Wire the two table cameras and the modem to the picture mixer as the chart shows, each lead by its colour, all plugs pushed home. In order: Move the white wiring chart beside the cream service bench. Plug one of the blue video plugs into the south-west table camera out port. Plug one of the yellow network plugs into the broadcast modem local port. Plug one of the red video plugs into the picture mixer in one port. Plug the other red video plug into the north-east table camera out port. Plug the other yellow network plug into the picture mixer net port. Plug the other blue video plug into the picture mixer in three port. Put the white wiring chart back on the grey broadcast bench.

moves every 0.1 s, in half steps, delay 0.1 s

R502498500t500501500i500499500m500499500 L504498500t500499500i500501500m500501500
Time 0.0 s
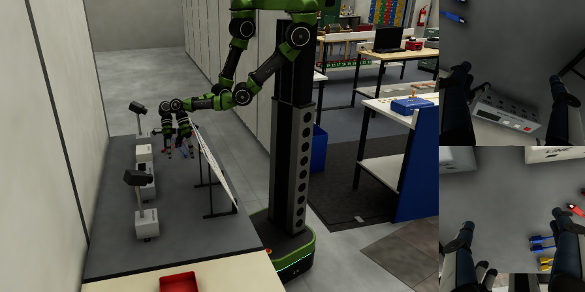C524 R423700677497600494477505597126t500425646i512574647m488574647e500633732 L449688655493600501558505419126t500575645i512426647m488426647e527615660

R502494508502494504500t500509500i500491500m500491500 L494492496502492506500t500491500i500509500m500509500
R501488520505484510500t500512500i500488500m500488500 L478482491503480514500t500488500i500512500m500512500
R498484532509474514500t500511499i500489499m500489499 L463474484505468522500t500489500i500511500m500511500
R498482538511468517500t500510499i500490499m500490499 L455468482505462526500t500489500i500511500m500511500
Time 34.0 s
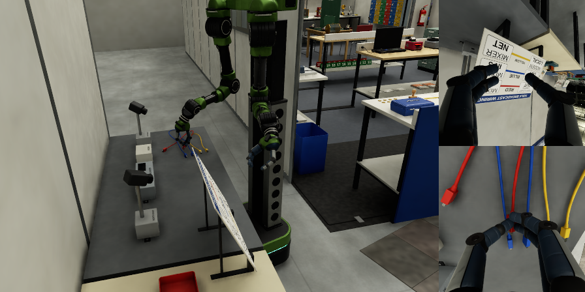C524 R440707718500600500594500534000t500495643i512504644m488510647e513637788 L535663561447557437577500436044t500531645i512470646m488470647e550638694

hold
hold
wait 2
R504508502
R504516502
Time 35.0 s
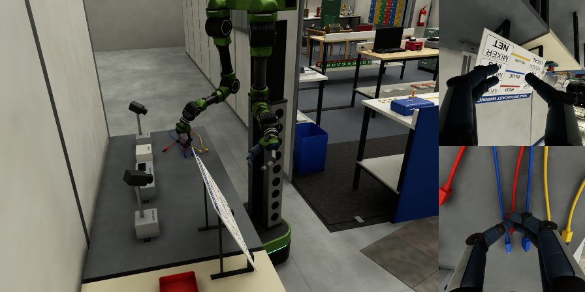C524 R441711718500600500594500535000t500495643i512504644m488510647e513637788 L535663561447557437577500436044t500531645i512470646m488470647e550638694

R504518502
hold
Rt500506497i500496499m500490496
Rt500508496i500495498m500489495
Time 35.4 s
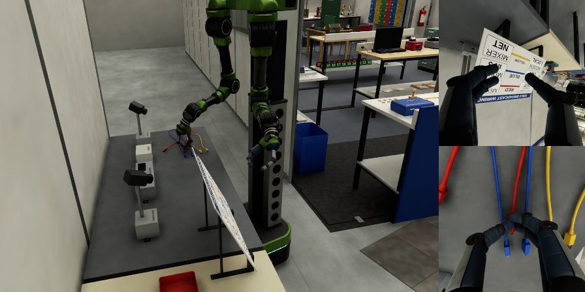C524 R441713718500600499594501535000t500496643i512505644m488511647e513637788 L535663561447557437577500436044t500531645i512470646m488470647e550638694

Rt500509496i500494498m500487495
hold
Rt500505497i500497498m500490495
Rt500492501i500509501m500501498
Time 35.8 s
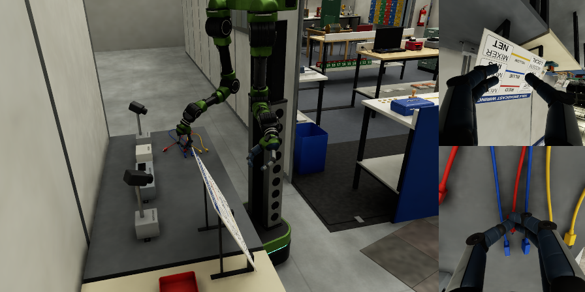C524 R441713718500600499594501535000t500496642i512504644m488511647e513637788 L535663561447557437577500436044t500531645i512470646m488470647e550638694

Rt500478503i500521502m500514499
Rt500474504i500525503m500519500
Rt500480502i500519502m500517501
R500498502m500509500
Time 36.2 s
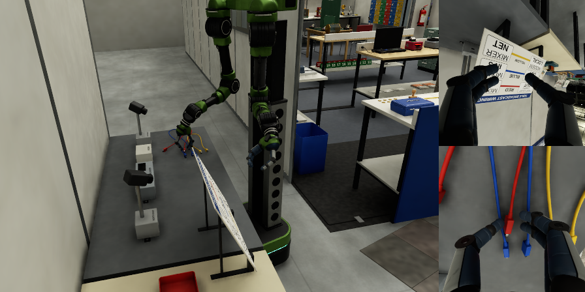C524 R441714718500600500594500535037t500472646i512526646m488527647e513637788 L535663561447557437577500436044t500531645i512470646m488470647e550638694

hold
Rt500499500m500501500
hold
hold
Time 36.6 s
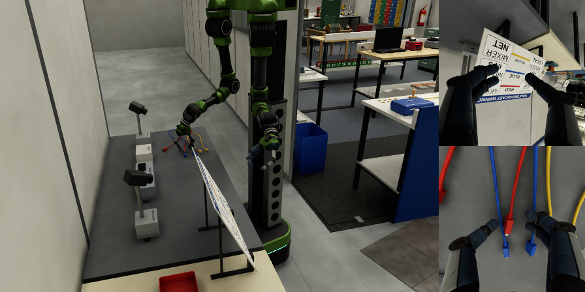C524 R441714718500600500594500535044t500469645i512530647m488530647e513637788 L535663561447557437577500436044t500531645i512470646m488470647e550638693

R500494502
R500484502502500500500
R502474498
R502470494
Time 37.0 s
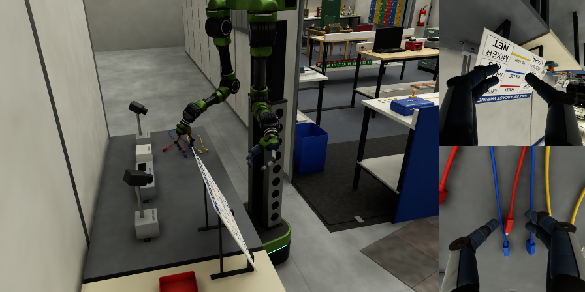C524 R441712718500600500594500535045t500469645i512530647m488530647e513637788 L535663561447557437577500436044t500531645i512470646m488470647e550638693

R504474484500500498500
R503478468498500498500
R505484454496500498500
R505488442496500498500
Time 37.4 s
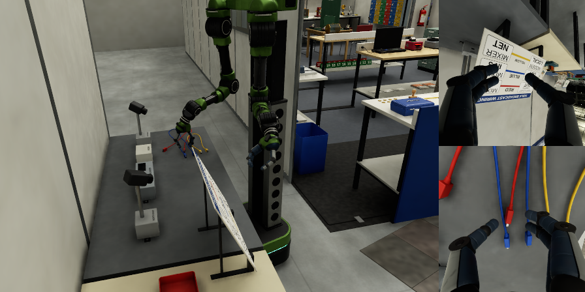C524 R441708714501600499594500534045t500469645i512530647m488530647e511638787 L535663561447557437577500436044t500531645i512470646m488470647e550638694

R506490436496500498500
R506490432494500498500
R509492438
R507494452496498498500
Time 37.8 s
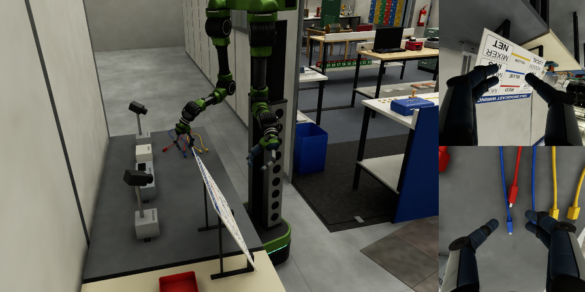C524 R442706703501600497594500535045t500469645i512530647m488530647e505639782 L535663561448557437577500436044t500531645i512470646m488470647e550638694

R505496468
hold
hold
hold
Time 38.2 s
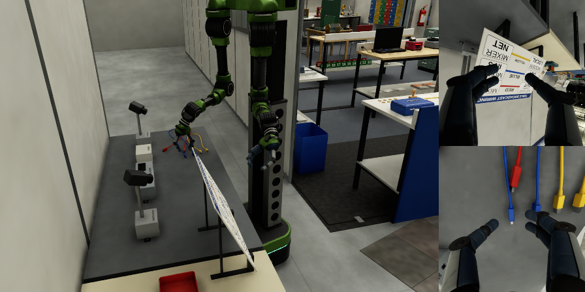C524 R443706699502600496594499535045t500469645i512530647m488530647e503639780 L535663561447557437577500436044t500531645i512470646m488470647e550638694

hold
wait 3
R494502500506502486500t500508500i500491500m500491500
R488504498511502472500t500512500i500488500m500488500
R482506496515502462500t500512500i500487500m500488500
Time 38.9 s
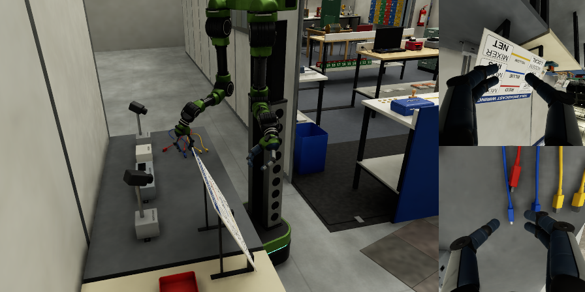C524 R442706699508600499594493534032t500475646i512524647m488524647e502640777 L535663561447557437577500436044t500531645i512470646m488470647e550638694

R482506494517502458500t500503499i500497499m500498499
R480506494519502456500t500507498i500494498m500494498
R482506494519502456500t500502500i500498500m500498500
R484506496517502458500t500507498i500494499m500494499
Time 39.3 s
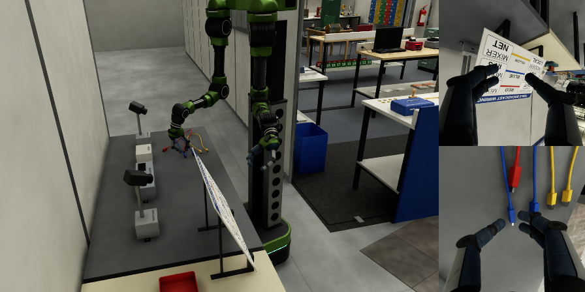C524 R440708698533594509589466531017t500483644i512516646m488517646e492639764 L535663561448557437577500436044t500531645i512470646m488470647e550638694

R486508498515502464500t500510497i500492498m500492498
R488514500511502474500t500500501i500499500m500500501
R492518500508502482500t500502500i500497500m500498500
R496522502t500494503i500504502m500503502
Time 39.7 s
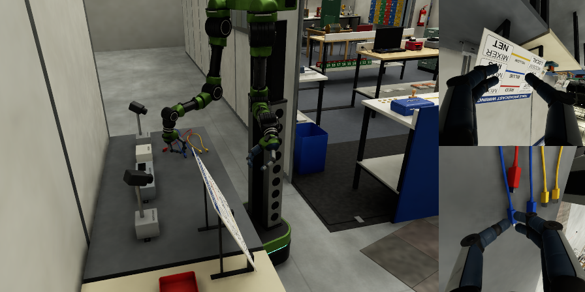C524 R438710698549586515582449527009t500487644i512512645m488513646e484638756 L535663561448557437577500436044t500531645i512470646m488470647e550638694

R500522502502500496500m500502501
R502518502t500496501
R504512502
R506506502i500501500
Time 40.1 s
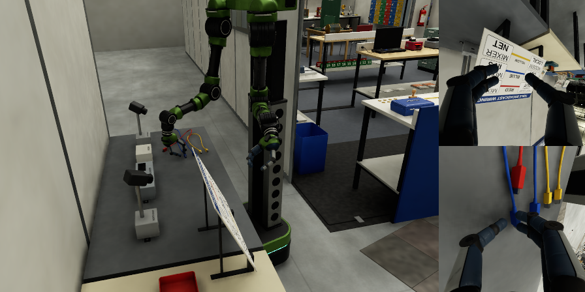C524 R438713698551585516581447526015t500483645i512515647m488515647e482637754 L535663561447557437577500436044t500531645i512470646m488470647e550638694

R508504504
R510502506
R512500506
R514502508
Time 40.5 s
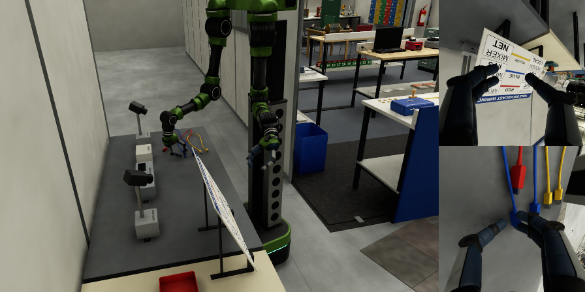C524 R439713698550585516581447526016t500483645i512516647m488516647e483637755 L535663561447557437577500436044t500531645i512470646m488470647e550638694

R516502508500500502500
R516504508498500508500
R516504508496500514500
R516506506493500522500
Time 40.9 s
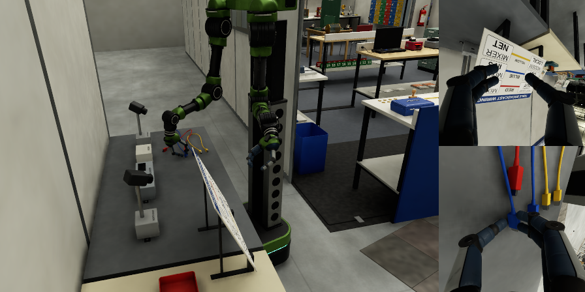C524 R441714699547587515583450527016t500483645i512516647m488516647e486638758 L535663561447557437577500436044t500531645i512470646m488470647e550638694

R516506508489500528500
R514508506485502534500
R510508506481502540500i500497499m500497499
R506510506477502541500i500496499
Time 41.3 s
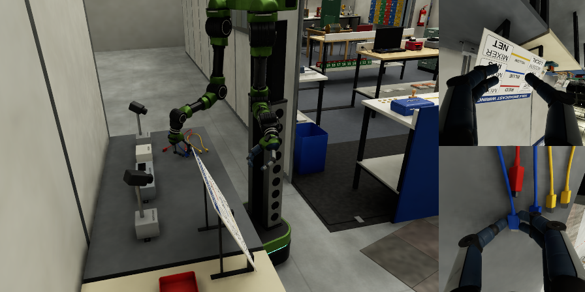C524 R443715699532595508590467529018t500483645i512518647m488518647e494640766 L535663561447557437577500436044t500531645i512470646m488470647e550638694

R504508506473502541500t500501500i500498499
R502510506469504539500t500504499i500496499m500496499
R502510506469504537500t500508497i500494498m500494498
R502508504477502525500i500492498m500493498
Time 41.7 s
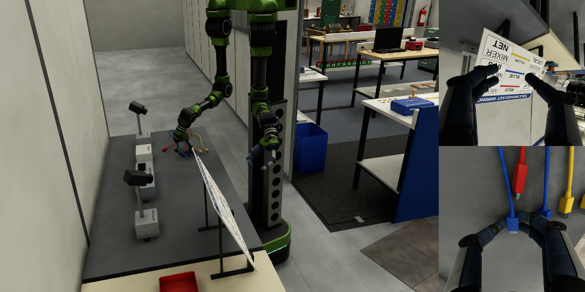C524 R443716700510599492595493531017t500484645i512518647m488518647e503639778 L535663561447557437577500436044t500531645i512470646m488470647e550638693

R502506502486500514500t500507497m500492497
Rt500508497i500491497m500491497
R500506500t500509497
Rt500510497i500490498m500490497
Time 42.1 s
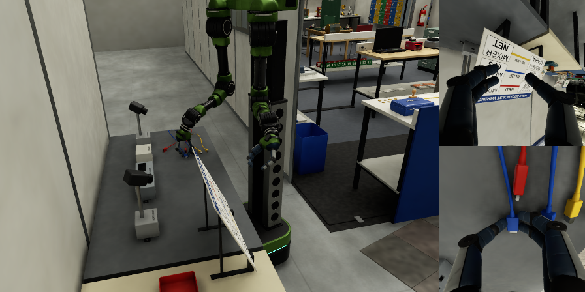C524 R443716700504599487595500531017t500484645i512518646m488517647e505639781 L535663561447557437577500436044t500531645i512470646m488470647e550638694

R498506500498500500500t500511496i500489497
Rm500489496
Rt500512495i500488497m500488496
hold
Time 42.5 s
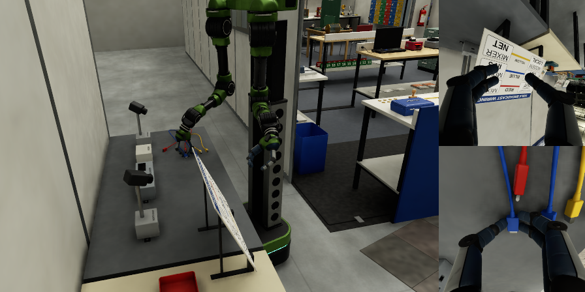C524 R443716700505599487595500531016t500484645i512518646m488517647e505639781 L535663561447557437577500436044t500531645i512470646m488470647e550638694

Rt500514494i500487496m500487495
Ri500486496m500486495
R500504500t500515494i500485496
R500492500m500485494
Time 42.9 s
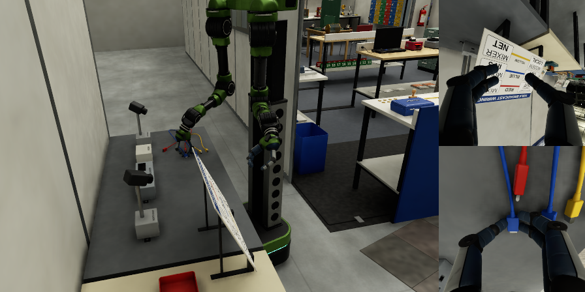C524 R443716700505599487595500531016t500485644i512518646m488517647e505639781 L535663561447557437577500436044t500531645i512470646m488470647e550638694

R500478500t500516493i500484495m500484494
R498464500t500517492i500484494
R500454502t500518492i500483493m500483493
R502462502
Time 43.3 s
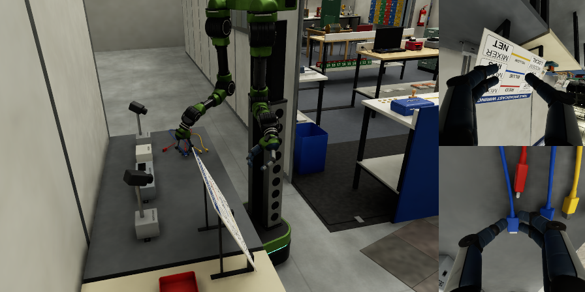C524 R442711699504599486595500531015t500485644i512518647m488517647e506639782 L535663561448557437577500436044t500531645i512470646m488470647e550638693

Rt500519492i500482493m500482493
hold
Rt500520490i500480492m500480491
hold
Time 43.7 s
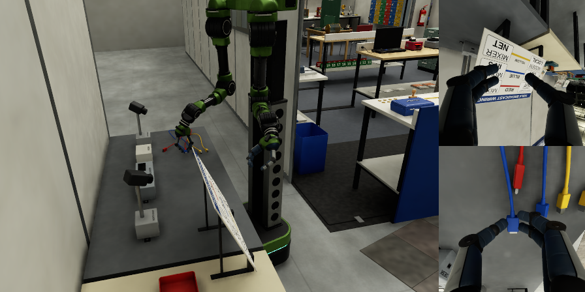C524 R443709700504599486595500531015t500485644i512517647m488517647e506639782 L535663561447557437577500436044t500531645i512470646m488470647e550638693

Rt500522489i500479491m500479491
R486496504500502502500
R452488511500508504500
R416478518500514504500t500523488i500478490m500478490
